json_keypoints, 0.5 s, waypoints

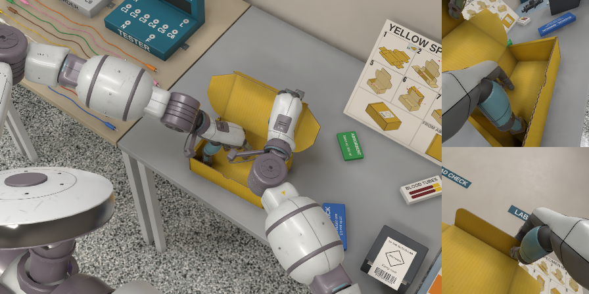R 815 -64 229, 80 19 -56, 55 13 83, 0, tips 22 50 152, 27 67 156, 9 56 79. L 683 41 22, -1 -1 -100, -76 65 0, 55, tips 20 -7 153, 21 -109 154, 9 -55 86. Base. Camera -56 -478 1483, 44 32 -84, 59 -81 0
{"right": {"points": [718.7, -86.8, 296.9, 809.7, -64.9, 221.0, 820.6, -62.4, 237.5], "thumb": [22.2, 49.7, 152.3], "index": [26.6, 67.1, 155.7], "middle": [8.7, 55.6, 78.9]}, "left": {"points": [683.8, 42.2, 141.9, 654.6, 65.4, 21.8, 711.6, 16.8, 21.9], "thumb": [20.5, -6.6, 152.8], "index": [21.0, -109.0, 154.0], "middle": [9.0, -54.8, 85.6]}, "base": [0.0, 0.0, 0.000]}

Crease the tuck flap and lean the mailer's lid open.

{"right": {"points": [728.4, -89.6, 211.2, 832.7, -63.9, 156.6, 840.2, -62.1, 175.6], "thumb": [25.3, 68.4, 145.2], "index": [28.8, 43.3, 145.2], "middle": [8.7, 54.8, 79.5]}, "left": {"points": [684.1, 43.9, 119.5, 659.8, 63.2, -0.2, 705.4, 24.2, -0.8], "thumb": [21.5, -9.4, 153.7], "index": [21.1, -106.8, 154.8], "middle": [9.0, -54.5, 88.5]}, "base": [0.0, -0.1, 0.000]}
